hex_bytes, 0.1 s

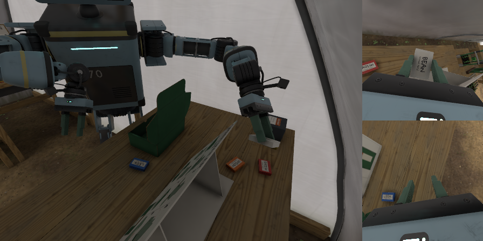R -381 369 466, -6 82 -56, -100 0 10, 45. L 244 299 365, 18 64 -75, -77 -38 -51, 45. Base. Camera 544, 1 56 83, 100 -1 0

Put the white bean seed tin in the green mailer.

80080080080080080096F8158AE7508127BC871AE4800800800
